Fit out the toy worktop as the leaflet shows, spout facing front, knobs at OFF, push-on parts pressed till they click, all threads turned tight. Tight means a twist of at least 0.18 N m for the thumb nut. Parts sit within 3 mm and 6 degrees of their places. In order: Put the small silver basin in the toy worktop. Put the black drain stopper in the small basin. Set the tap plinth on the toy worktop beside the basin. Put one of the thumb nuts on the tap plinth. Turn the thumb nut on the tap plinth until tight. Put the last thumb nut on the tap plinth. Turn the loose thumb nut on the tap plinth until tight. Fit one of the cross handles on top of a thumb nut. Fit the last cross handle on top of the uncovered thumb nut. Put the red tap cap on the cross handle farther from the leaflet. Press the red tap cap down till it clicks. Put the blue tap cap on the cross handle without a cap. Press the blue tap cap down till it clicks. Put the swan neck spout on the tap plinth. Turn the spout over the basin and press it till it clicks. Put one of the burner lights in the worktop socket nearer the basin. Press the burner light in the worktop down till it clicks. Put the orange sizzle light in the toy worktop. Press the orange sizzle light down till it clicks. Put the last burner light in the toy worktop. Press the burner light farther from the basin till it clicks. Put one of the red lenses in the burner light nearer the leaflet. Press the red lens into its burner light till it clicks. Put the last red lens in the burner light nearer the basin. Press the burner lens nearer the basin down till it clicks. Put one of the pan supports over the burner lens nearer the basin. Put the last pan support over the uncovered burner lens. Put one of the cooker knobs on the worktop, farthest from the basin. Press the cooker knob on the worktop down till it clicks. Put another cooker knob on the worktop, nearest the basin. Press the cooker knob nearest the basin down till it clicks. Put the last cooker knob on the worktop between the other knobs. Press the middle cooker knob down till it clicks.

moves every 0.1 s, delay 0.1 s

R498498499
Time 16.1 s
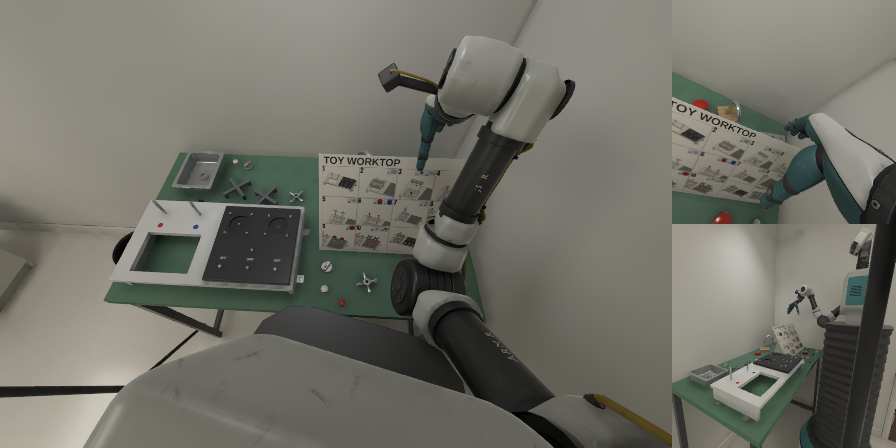C559 R545592352500600500528500596096t515488623i521606624m504606625r487607622l472604602e536607281 E516558

E510499
E535498
E568496
E599494
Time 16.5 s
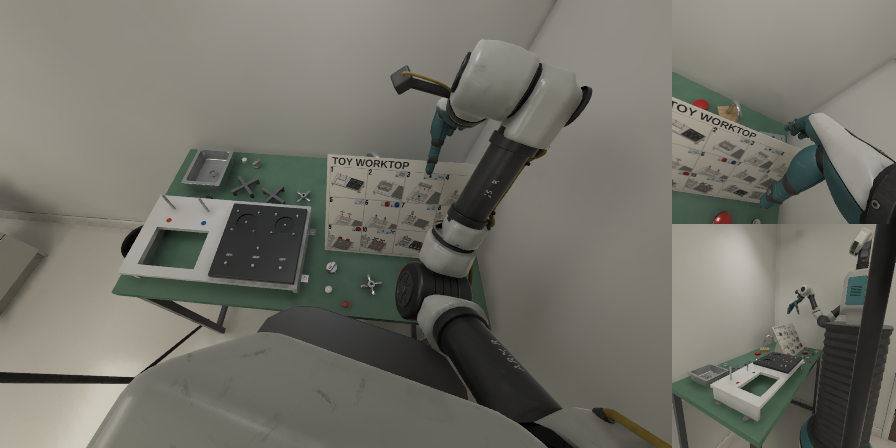C558 R558592346500600500538500592096t515488623i521606624m504606625r487607622l472604602e542607277 E522558

E616493
E615493
E594494
E561496
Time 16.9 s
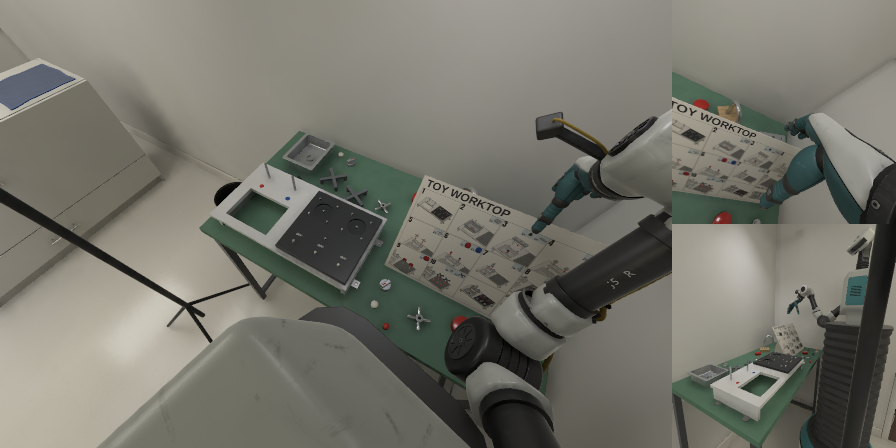C557 R603593307500600500576500565096t515488623i521606624m504606625r487607622l472604602e558608252 E549556

hold
hold
hold
hold
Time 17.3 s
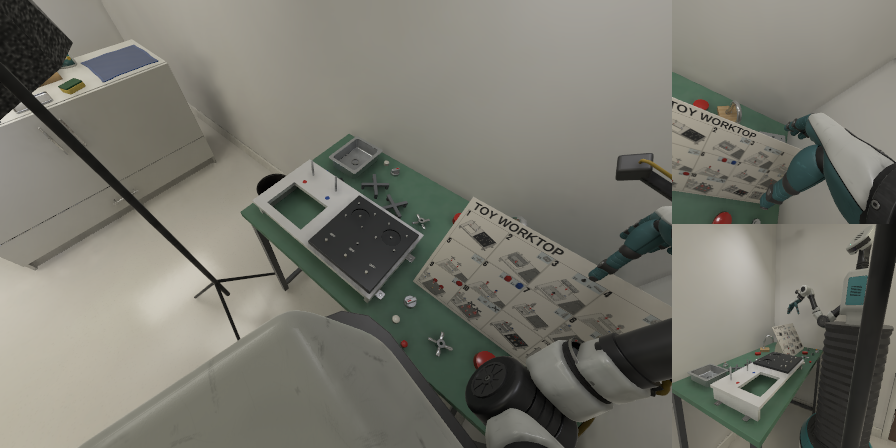C556 R611593295500600500582500557096t515488623i521606624m504606625r487607622l472604602e560608246 E555556

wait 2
E498500
E486498
E462494
E431490
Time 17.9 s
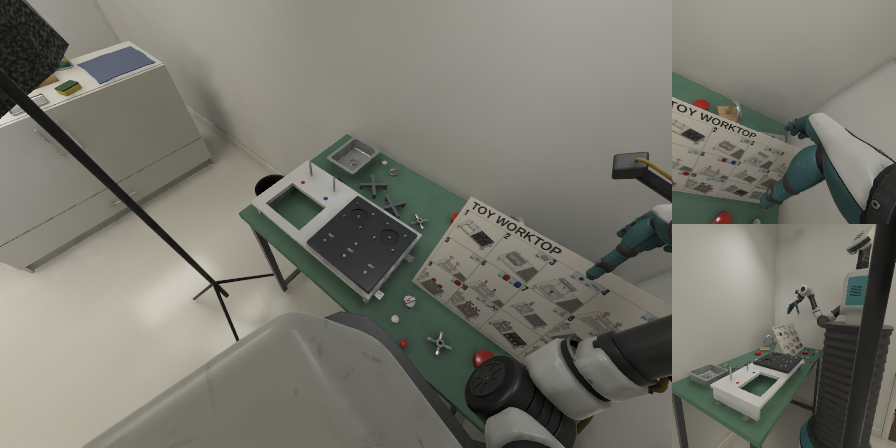C556 R608593301500600500579500561096t515488623i521606624m504606625r487607622l472604602e559608249 E552556

E399486
E371482
E351479
E340477
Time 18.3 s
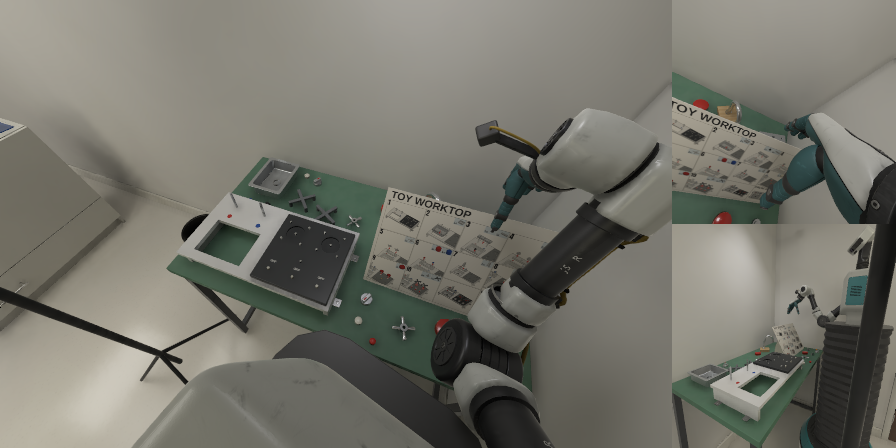C552 R563594342500600500542500591096t515488623i521606624m504606625r487607622l472604602e544609273 E525552

E337477
E345478
E362481
E387484
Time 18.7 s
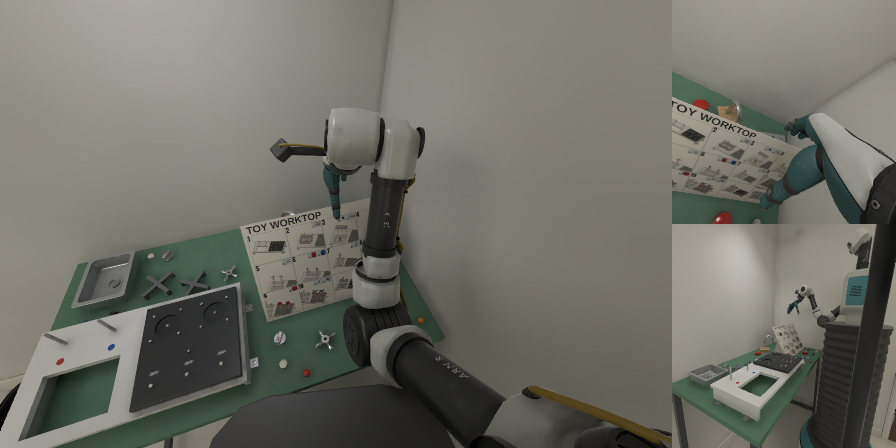C546 R480596356500600500477500597096t515488623i521606624m504606625r487607622l472604602e507611290 E487546

E418488
E452493
hold
hold
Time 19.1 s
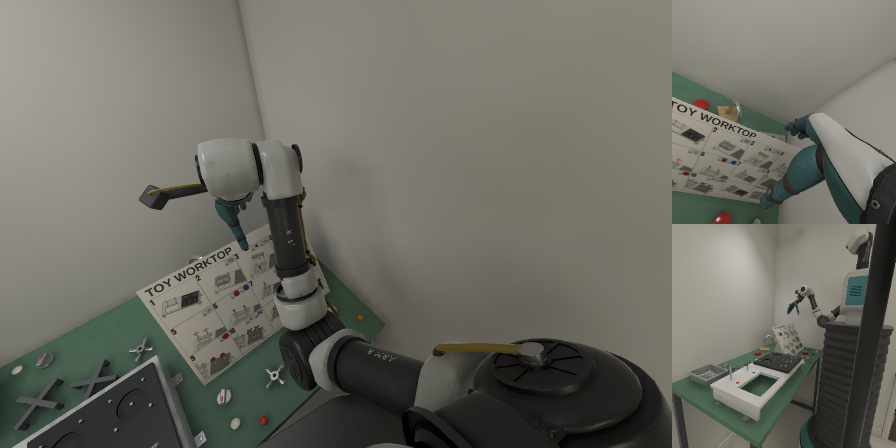C544 R445597345500600500451500587096t515488623i521606624m504606625r487607622l472604602e489612289 E470544

hold
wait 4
Ri499500500m500491500r500498500
Ri497500500m500470494r500475500l501490505
Ri495500500m501447474r501445484l504460505
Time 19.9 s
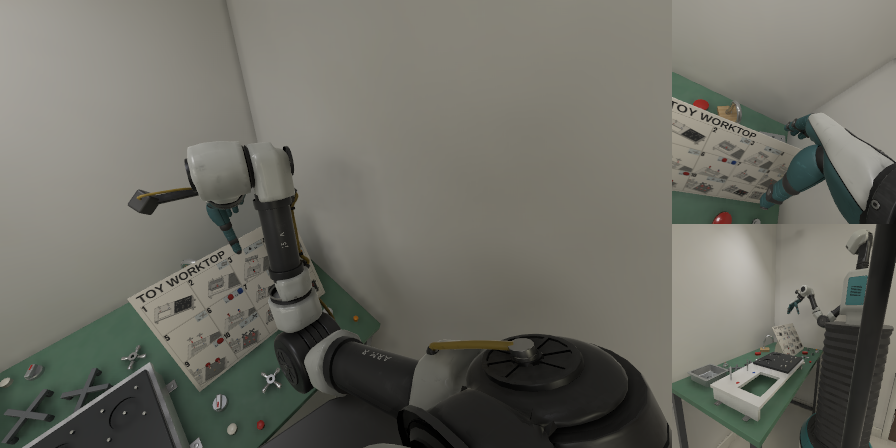C544 R444597344500600500450500587096t515488623i521606624m504601625r487605622l472604602e489612289 E470544

Ri495500500m502449453r502440459l507438484
Rm502469457r503461446l506447457
Rr502487461l503474456
Rl500497472
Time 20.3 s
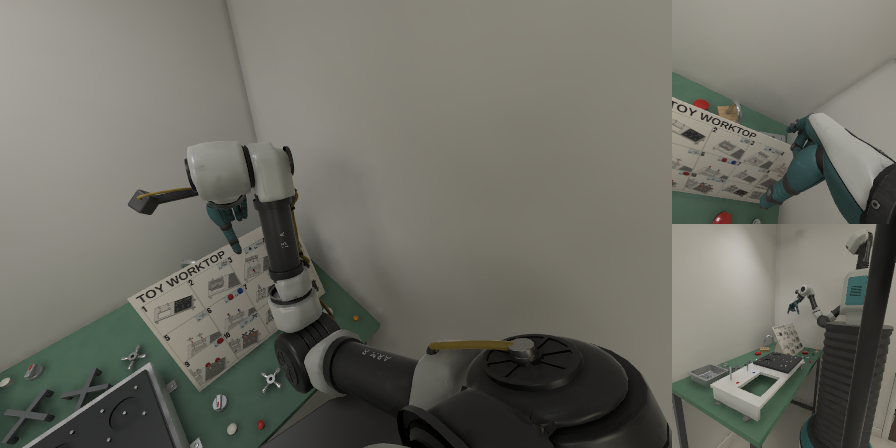C544 R444597344500600500450500587072t515488623i515605624m506544579r490540576l479538578e489612289 E470544

Rm500500497r500500495l500500492
Rl501500498
Rm500500499l501500498
hold
hold
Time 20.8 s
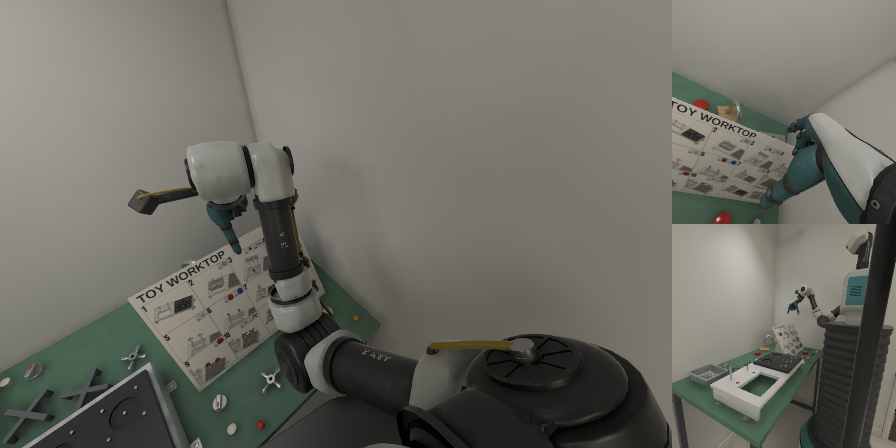C544 R444597344500600500450500587072t515488623i515605624m506544574r490540566l479539560e489612289 E470544

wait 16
R500499499t500501501i500498501
R501498503503499498500t500512501i500483499
R502496509506498497500
R504494516510497495500t500514501i500487496
R506492521512496493500i501487483
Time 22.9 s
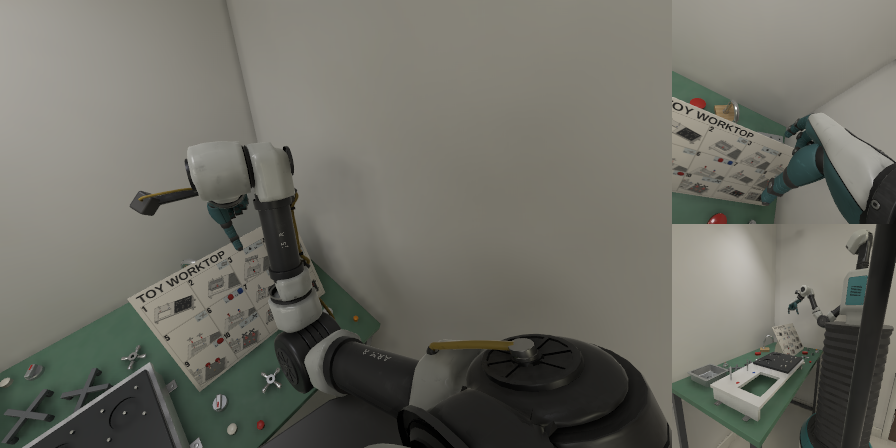C544 R445597347503600505449497586053t515498626i515589623m506544574r490540566l479539560e489612290 E470544

R507491524513495491500t500504498i501489485
R507491524514495490500t500506493i500494490
R508490524514495490500t501510486i500499497
R508489522514496490500t500510484i500499499
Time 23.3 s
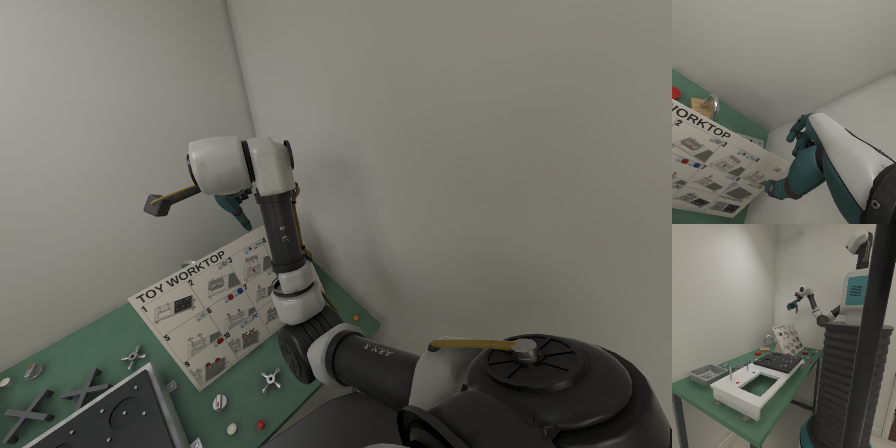C544 R448594357514597522442490581038t516508622i516577609m506544574r490540566l479539560e490611292 E470544

R509488522514496489500t500510491i500498499
R509488522513496489500t500515499i502486495m500500498r500500498l500501498
R509486522513496488500t500501499i500499500m500500501r500500501l500501500
R510485522513497488500t501509496i502490497m500500499r500500499l500501498
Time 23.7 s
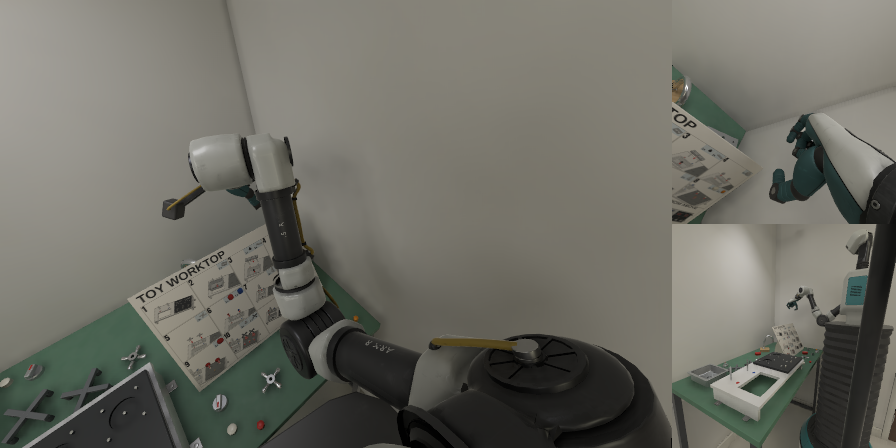C544 R452589367525588539436485575019t516523611i517569606m506544573r490540565l479539559e491610295 E470544

R510484521514497487500t500494496i499508502m500500501r500500501l500500501
R511483521514497486500
R512482521514497485500
R512480522513497485500
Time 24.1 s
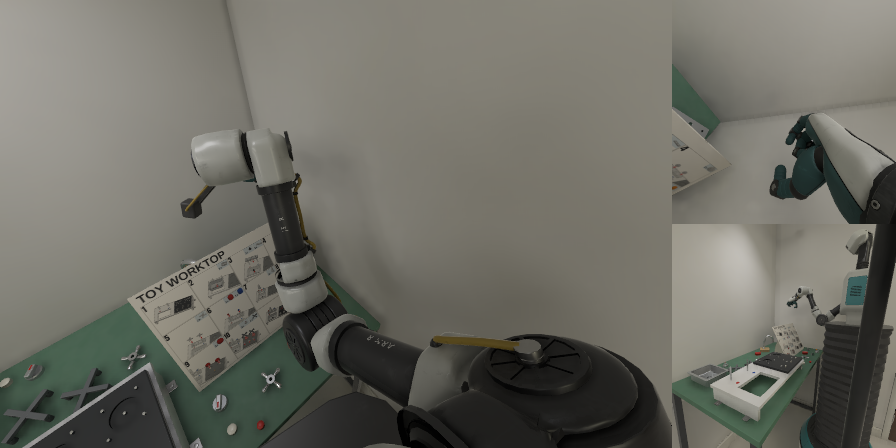C544 R457583377538574555430484570026t516519607i517575607m506544574r490540566l479539560e492609297 E470544

R513479522514497484500
R513478521514498483500
R513476520514499481500
R513474520514499480500
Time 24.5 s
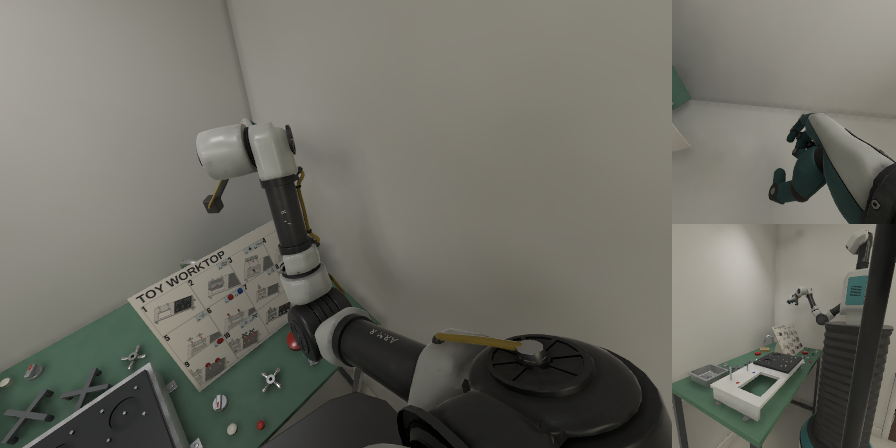C544 R462575386550553568425488565028t516518607i516576607m506544574r490540566l479539560e493608300 E470544

R513472520515499479500
R512471519515500478500
R510469519516500476500
R507467519516500475500
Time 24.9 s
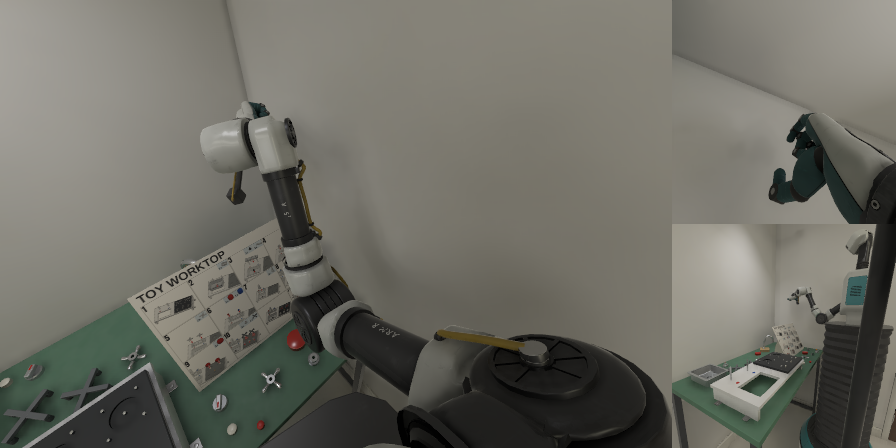C544 R468563395561523576422498563028t516518607i516576607m506544574r490540566l479539560e495606303 E470544

R502466518517501473500
R498466517517501473500
R493466514517502472500
R491465513517502471500
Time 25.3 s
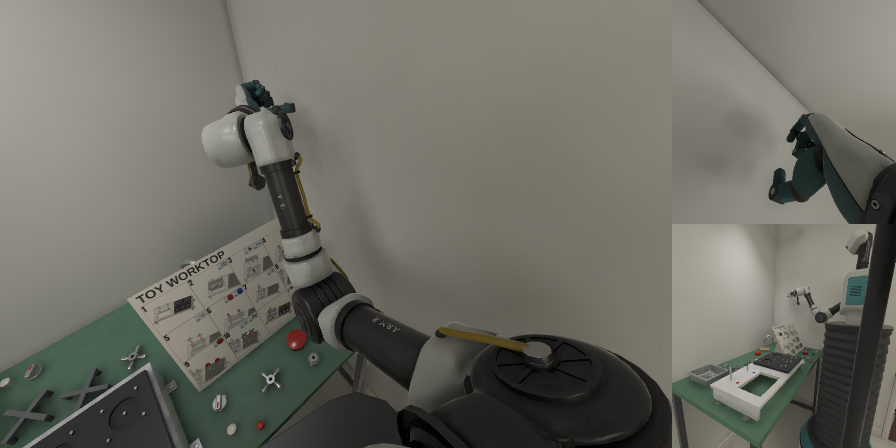C544 R469549403563484576425512565028t516518607i516576607m506544574r490540566l479539560e494604305 E470544

R487465510518502470500
R485466507518502469500
R481468504518503469500
R478469502518504468500
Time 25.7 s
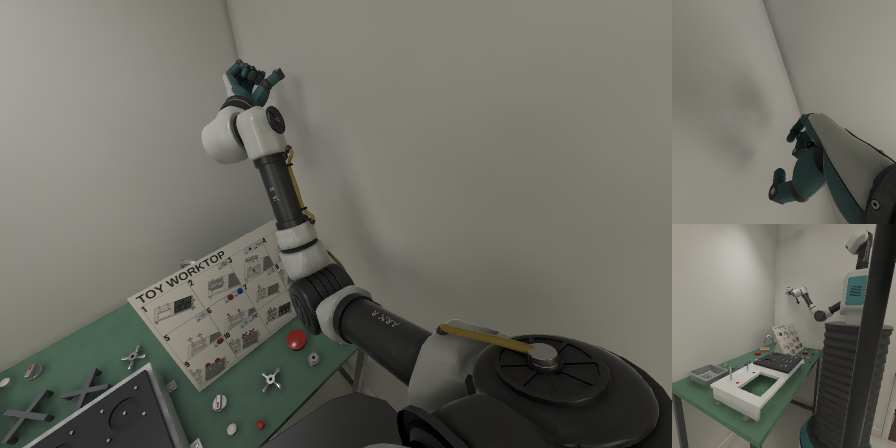C544 R463535407551444565435525572028t516518607i516576607m506544574r490540566l479539560e494601307 E470544

R474471499519504468500
R473474498518503469500
R481483497512502480500
R492492497505501491500
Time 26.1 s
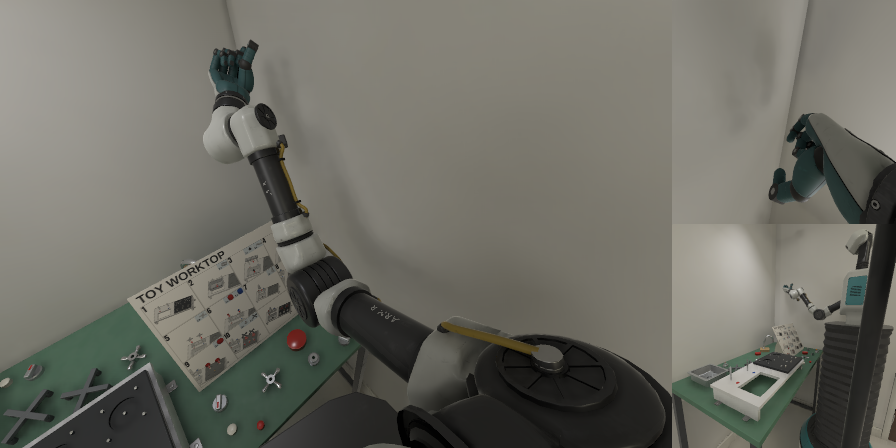C544 R453524407523414546450530581028t516518607i516576607m506544574r490540566l479539560e493598309 E470544

R498498497
hold
hold
hold
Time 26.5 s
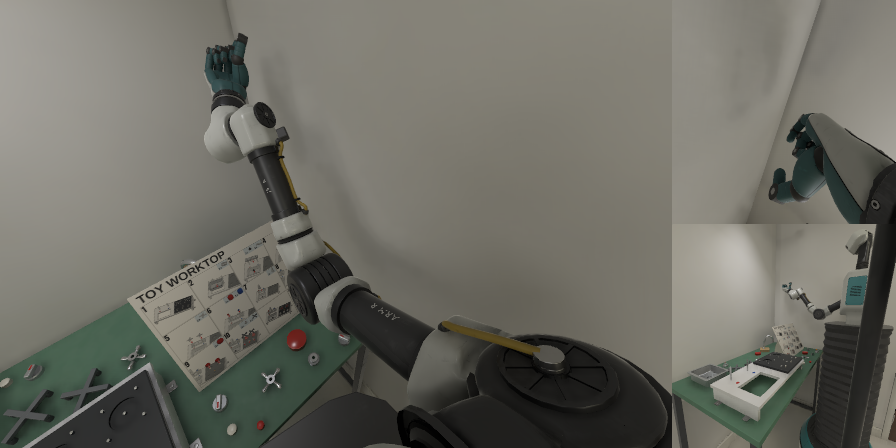C544 R452523406520413544452531582028t516518607i516576607m506544574r490540566l479539560e493598309 E470544

hold
R500497497
R500496497
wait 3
R481494493509497490500
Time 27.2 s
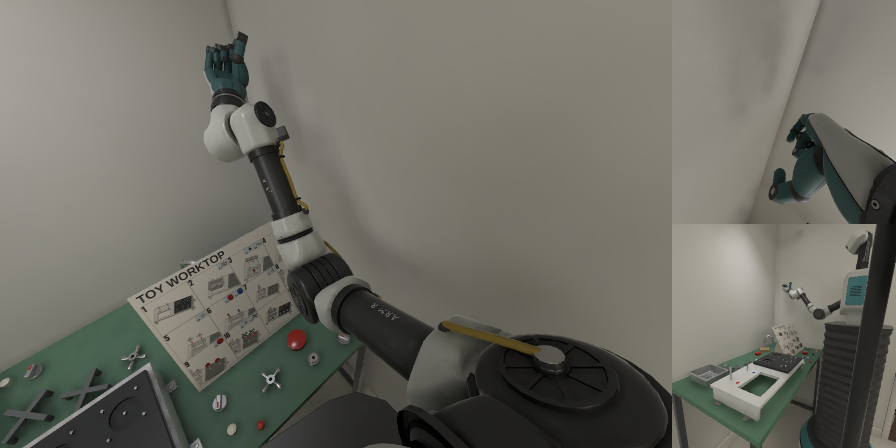C544 R452523406520413544452531582028t516518607i516576607m506544574r490540566l479539560e493598309 E470544

R464490488517494480500
R459492485519491480500
R466496484516489486500
R470500484513488490500
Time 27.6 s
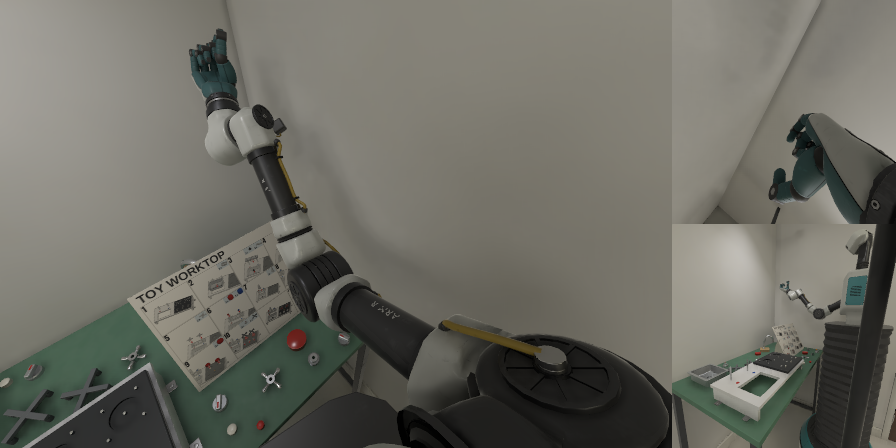C544 R439520402499404528451525583028t516518607i516576607m506544574r490540566l479539560e494597310 E470544

R473501485512489492500
R478502487509492494500e495498498
R486502490506495495500e490500492
R491502492504496495500e489501490
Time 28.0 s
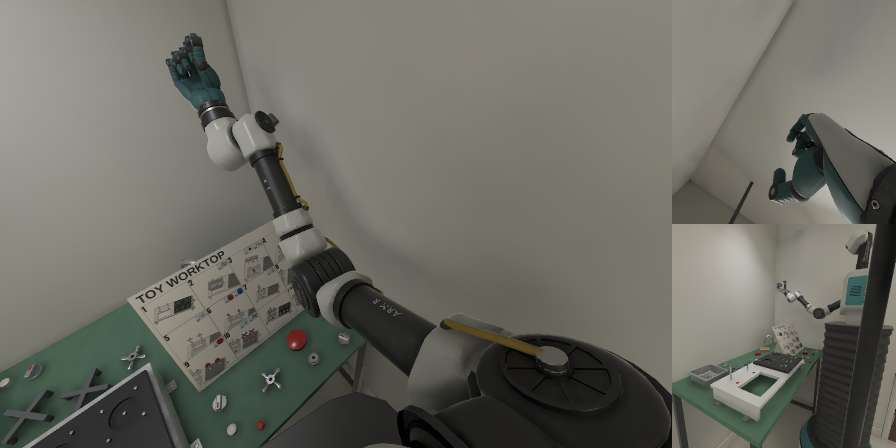C544 R429521397487402513442519579028t516518607i516576607m506544574r490540566l479539560e492596310 E470544

R493501493503497495500
R493502493503498495500
R493502494504498496500
R493502494504498496500
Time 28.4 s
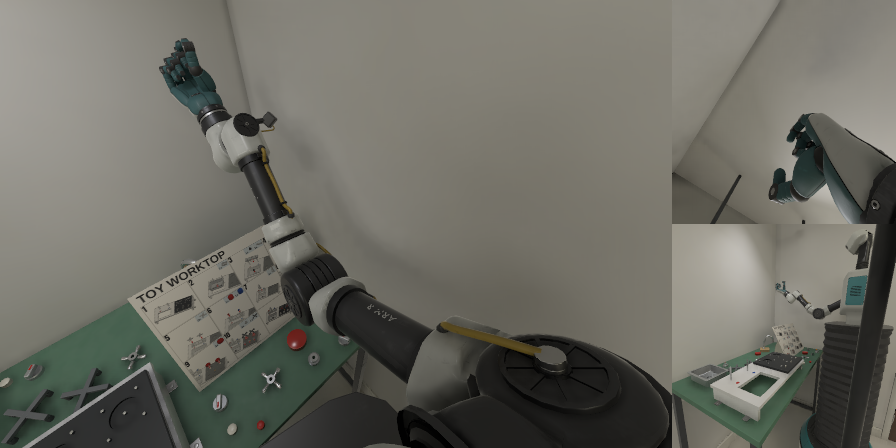C544 R426523394480402508440519578028t516518607i516576607m506544574r490540566l479539560e491597309 E470544

R493502494504498496500
R492502492504498496500
R491502492504498496500
R491502493504498496500
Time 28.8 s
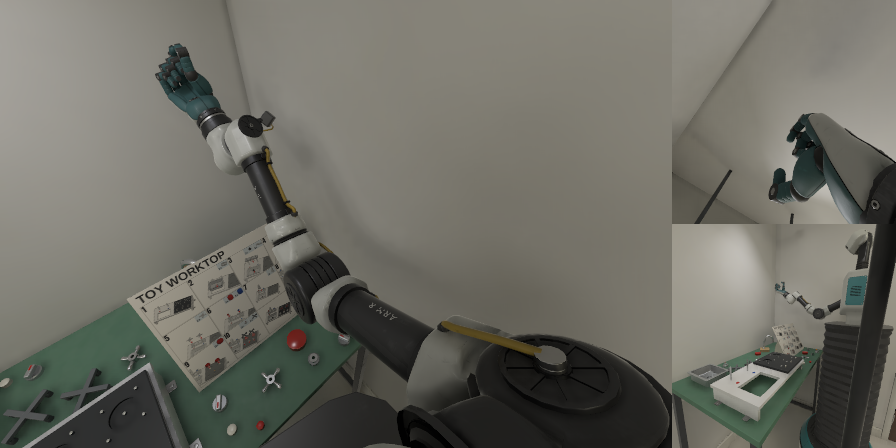C544 R423524392475403503439518577028t516518607i516576607m506544574r490540566l479539560e492597309 E470544

R488509494508500490500
R482522495514504481500
R477534497518508473500
R476541499520511470500
